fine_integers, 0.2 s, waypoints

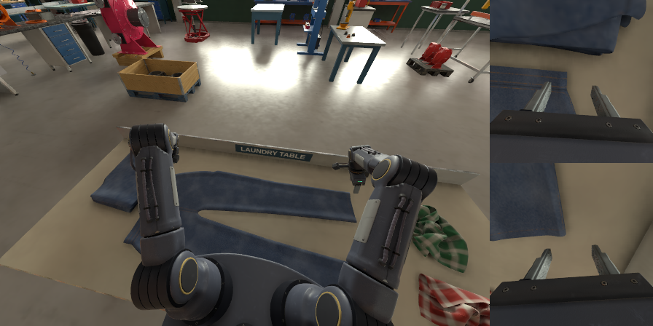R 611 -435 886, 0 -34 -94, 100 0 0, 68. L 537 539 887, 0 33 -94, 100 0 0, 68. Base. Head 11 49. Camera 51 16 1582, 64 13 -75, 20 -98 0
61116,-43452,88616,20351,20388,-3577,6781,53748,53884,88695,-20318,-20409,-3446,6803,0,0,0,1997,8507

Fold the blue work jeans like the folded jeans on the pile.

60260,-42361,87186,21110,21157,-2287,6480,52947,53983,87251,-21072,-21160,-2124,6403,2,-4,0,2004,8506
